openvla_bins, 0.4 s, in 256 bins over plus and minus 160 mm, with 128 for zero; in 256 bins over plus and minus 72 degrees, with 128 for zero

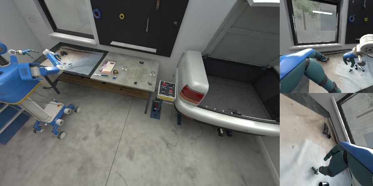R -1252 -525 1752, 27 56 78, -12 -79 61, 13, tips 15 27 125, 16 66 126, 6 43 74. L -1490 -540 1594, 67 42 61, -17 89 -42, 96, tips 15 12 123, 21 -106 124, 4 -106 125. Base. Camera 1705, 8 -62 -78

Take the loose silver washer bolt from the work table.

133 139 141 128 128 128 29 128 130 128 128 127 128 128 128 128 128 128 128 128 128 128 255 128 128 128 128 128 128 128 128 128 128 128 128
